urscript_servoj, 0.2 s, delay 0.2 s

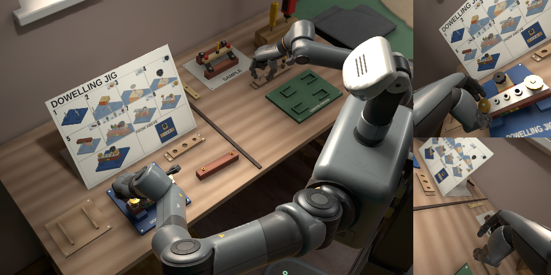R joints -26 63 21 135 55 -67 23, 441 -399 125, 0 0 -100, 100 6 0, 14, tips 17 25 123, 25 67 125, 6 44 75, -13 40 67. L joints 88 80 -112 122 41 -37 78, 572 201 83, 0 0 -100, -98 20 1, 40, tips 17 -18 123, 26 -74 125, 6 -75 125, -13 -40 66. Torso joints 656. Base. Camera 56 770 1226, 29 -58 -76, -89 -46 1
servoj([-0.4599, 1.0919, 0.3638, 2.3611, 0.9633, -1.1737, 0.3993]) # right
rq_move(219) # right
set_thumb([0.017, 0.025, 0.123]) # right
set_index([0.025, 0.067, 0.125]) # right
set_middle([0.006, 0.044, 0.075]) # right
set_ring([-0.013, 0.040, 0.067]) # right
servoj([1.5367, 1.3928, -1.9513, 2.1278, 0.7156, -0.6537, 1.3573]) # left
rq_move(149) # left
set_thumb([0.017, -0.018, 0.123]) # left
set_index([0.026, -0.074, 0.125]) # left
set_middle([0.006, -0.075, 0.125]) # left
set_ring([-0.013, -0.040, 0.066]) # left
set_torso([0.656])
set_base([0.000, 0.000, 0.0000])

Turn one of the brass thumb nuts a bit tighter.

servoj([-0.4604, 1.0920, 0.3650, 2.3626, 0.9631, -1.1746, 0.4001]) # right
set_index([0.026, 0.067, 0.125]) # right
set_middle([0.006, 0.044, 0.074]) # right
set_ring([-0.013, 0.040, 0.066]) # right
servoj([1.5102, 1.2896, -1.8837, 2.1526, 0.7031, -1.0580, 1.8431]) # left
rq_move(177) # left
set_thumb([0.017, -0.022, 0.124]) # left
set_index([0.026, -0.068, 0.125]) # left
set_middle([0.006, -0.068, 0.125]) # left
set_base([0.000, 0.000, -0.0006])
